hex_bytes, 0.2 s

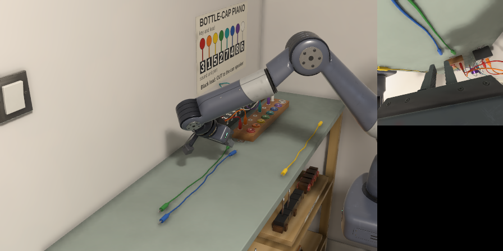R 103 583 1219, 49 65 58, -76 -2 65, 21. Base. Camera 1467, -1 40 92, 100 2 0

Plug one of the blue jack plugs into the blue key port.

83280580B7F47E87E9CFC800800800
